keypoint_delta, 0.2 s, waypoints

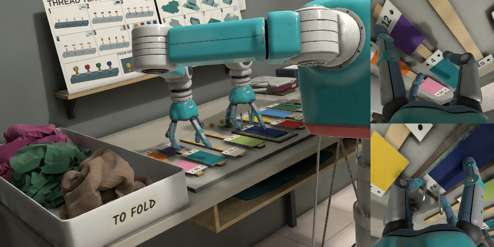R 137 421 1385, 0 100 1, -76 0 -65, 42, tips 0 -28 123, 76 0 122, 0 27 123, -76 0 121. L -46 403 1214, 0 100 1, 77 -1 64, 57, tips 0 36 124, 92 0 112, 0 -35 123, -91 0 113. Base. Camera 456, -4 27 96, 99 13 0

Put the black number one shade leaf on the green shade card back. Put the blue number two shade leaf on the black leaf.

R499500501490500489512500509t500514495i500500499m500481492r500500500 L500503500503500504496501498t500499499i504500496m500500499r496500497 B500500500
